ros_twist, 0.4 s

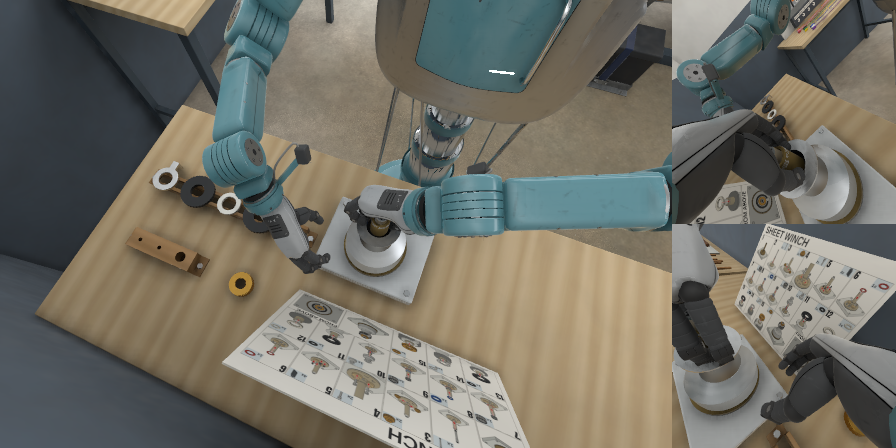R 477 -147 124, -37 32 -87, 86 47 -19, 55, tips 15 12 125, 22 82 126, 5 82 126. L 420 -54 165, 0 -1 -100, 6 100 -1, 33, tips 20 -24 123, 20 -69 124, 4 -74 124. Base. Camera 643 -20 725, -32 -17 -93, -39 92 -4

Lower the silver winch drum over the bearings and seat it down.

right_twist: {linear: {x: 0.000, y: 0.000, z: 0.000}, angular: {x: 0.00, y: 0.00, z: 0.00}}
right_gripper: {position: 0.055}
right_thumb: {thumb_x: 0.000, thumb_y: 0.000, thumb_z: 0.000}
right_index: {index_x: 0.000, index_y: 0.000, index_z: 0.000}
right_middle: {middle_x: 0.000, middle_y: 0.000, middle_z: 0.000}
left_twist: {linear: {x: 0.000, y: 0.000, z: 0.000}, angular: {x: 0.00, y: 0.00, z: -0.04}}
left_gripper: {position: 0.041}
left_thumb: {thumb_x: -0.002, thumb_y: 0.009, thumb_z: 0.000}
left_index: {index_x: 0.002, index_y: -0.005, index_z: 0.000}
left_middle: {middle_x: -0.001, middle_y: -0.004, middle_z: 0.002}
cmd_vel: {linear: {x: 0.000, y: 0.000}, angular: {z: 0.000}}
